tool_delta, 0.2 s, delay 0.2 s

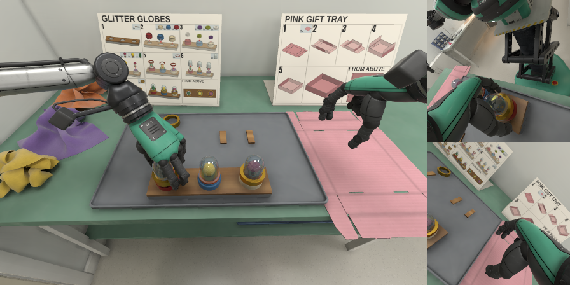R 259 251 272, 0 100 0, -19 0 98, 69, tips 15 5 124, 24 89 125, 6 89 126, -10 40 66, -22 40 59. L -111 346 225, -1 100 1, -78 -2 63, 70, tips 15 -4 124, 24 -89 125, 6 -89 125, -10 -40 66, -22 -40 59. Base. Head 0 35. Camera 415, 0 74 68, 100 0 0

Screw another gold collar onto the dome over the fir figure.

R500500500500500500501t500500500m500500500r500499500l500500500 L501499500500501401501t500500500m500500500r500500500l500500500 B500500500 E499500
